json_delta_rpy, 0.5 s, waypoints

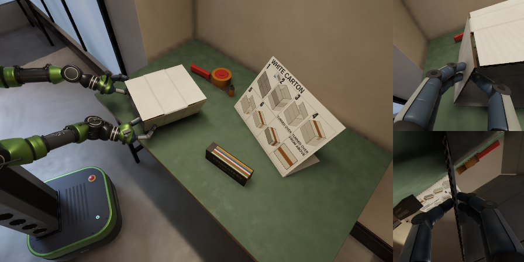R 605 -66 86, 98 17 -9, -11 88 47, 3, tips 0 -15 145, 12 5 146, -12 5 146. L 571 179 132, 90 24 -35, 11 -93 -35, 0, tips 0 20 143, 12 6 144, -12 4 144. Base. Camera 554 -686 855, 23 54 -81, 92 -38 0

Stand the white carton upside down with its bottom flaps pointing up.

{"right": {"position": {"x": -4.2, "y": 13.5, "z": 7.7}, "rotation": {"roll": -15.3, "pitch": -2.0, "yaw": 0.3}, "grip": 0.00, "thumb": {"thumb_x": 0.0, "thumb_y": 20.6, "thumb_z": -11.3}, "index": {"index_x": 0.0, "index_y": -16.6, "index_z": -9.3}, "middle": {"middle_x": 0.0, "middle_y": -16.6, "middle_z": -9.1}}, "left": {"position": {"x": -4.2, "y": 33.2, "z": 12.8}, "rotation": {"roll": -14.1, "pitch": -1.4, "yaw": 0.1}, "thumb": {"thumb_x": 0.0, "thumb_y": -16.0, "thumb_z": -6.0}, "index": {"index_x": 0.0, "index_y": 9.6, "index_z": -5.7}, "middle": {"middle_x": 0.0, "middle_y": 16.5, "middle_z": -10.5}}}
